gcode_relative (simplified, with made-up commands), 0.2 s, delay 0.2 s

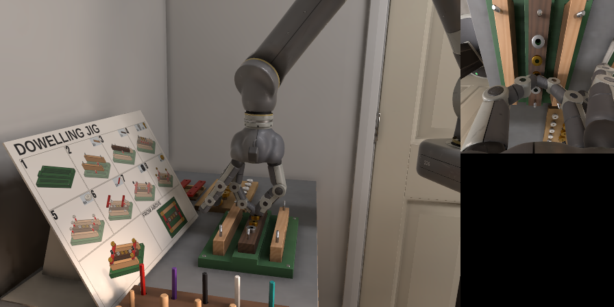R 526 -98 939, 1 0 -100, 92 -40 0, 0, tips 0 -10 174, 30 107 171, 0 5 175, -30 95 176. Base. Camera 743 673 1243, -20 -95 -23, -98 20 2

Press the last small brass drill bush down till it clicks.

G91 G1 X0.1 Y0.1 Z-4.3 A0.0 B0.0 C0.0 S0.2
